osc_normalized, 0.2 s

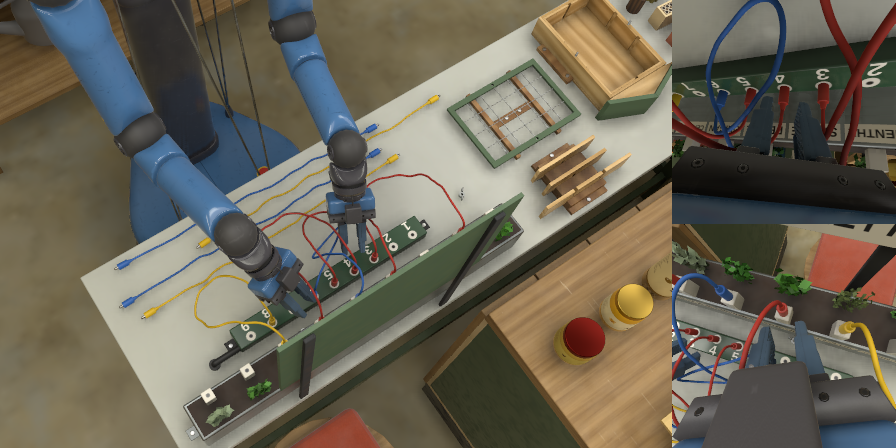R 664 -103 175, 58 27 -77, 44 -90 2, 26. L 593 69 84, 58 -26 -77, 43 90 1, 26. Base. Camera 997 -348 1620, -28 25 -93, 56 83 6

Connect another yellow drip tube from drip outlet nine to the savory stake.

[-0.138, -0.043, 0.092, -0.049, 0.007, 0.037, 0.46, -0.166, 0.024, 0.218, 0.049, -0.005, -0.050, 0.44, 0.000, 0.000, 0.000]
